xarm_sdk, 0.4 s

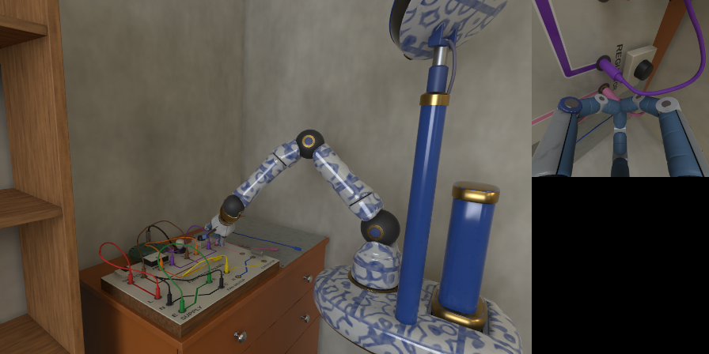R 659 73 979, 64 -35 -69, 59 -35 73, 0, tips 0 -7 131, 7 3 134, -7 4 134. Base. Camera -158 940 1439, 55 -81 -18, -82 -57 4
arm.set_servo_cartesian([659.1, 73.1, 979.1, 133.5, -1.1, 60.2])
arm.set_gripper_position(0)
arm.move_thumb(0.0, -7.4, 131.1)
arm.move_index(7.2, 3.1, 134.2)
arm.move_middle(-7.4, 3.6, 134.0)
base.move(0.0, 0.0, 0.0)

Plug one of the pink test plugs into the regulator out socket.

arm.set_servo_cartesian([658.8, 73.3, 963.1, 133.9, -0.9, 60.1])
arm.move_thumb(0.0, -0.7, 126.2)
arm.move_index(-9.3, -5.3, 120.8)
arm.move_middle(9.6, -5.7, 120.1)
base.move(0.1, -0.1, 0.0)
